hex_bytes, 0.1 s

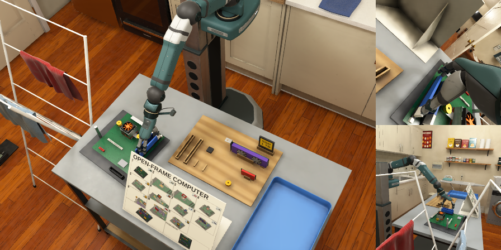R -303 1470 934, -2 100 -1, -54 -2 -84, 94, tips 15 -9 124, 21 100 126, 5 99 125. Base. Camera 1547, -8 82 57, 100 9 0

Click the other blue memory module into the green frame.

7FF7FB82C8008008000A7800800800800800800800800800800800800
